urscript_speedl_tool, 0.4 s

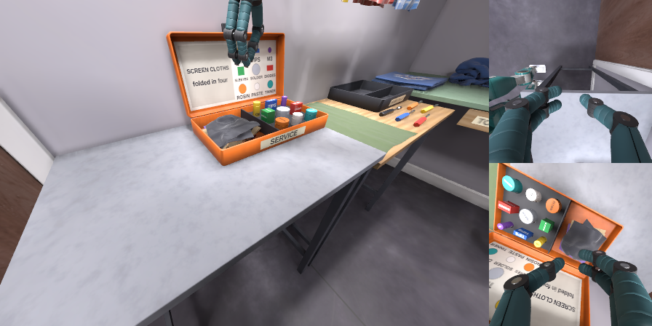R 4 35 418, -4 99 13, -48 9 -87, 20, tips 0 -17 143, 12 20 145, -12 19 145. L -346 108 58, 1 100 0, -52 0 85, 26, tips 0 22 146, 12 -21 147, -12 -21 147. Base. Head -32 38. Camera 234, 0 62 79, 100 0 0

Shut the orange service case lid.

speedl(in_tool([-0.016, -0.051, -0.062, 0.10, -0.15, -0.65]), a=5) # right
rq_move(211) # right
set_thumb([0.000, 0.002, 0.001]) # right
set_index([0.000, -0.009, -0.001]) # right
set_middle([0.000, -0.005, 0.000]) # right
speedl(in_tool([0.000, 0.000, 0.000, 0.00, 0.00, 0.00]), a=5) # left
rq_move(202) # left
set_thumb([0.000, 0.000, 0.000]) # left
set_index([0.000, 0.000, 0.000]) # left
set_middle([0.000, 0.000, 0.000]) # left
set_base([0.000, 0.000, 0.000])
set_head([0.00, 0.00])
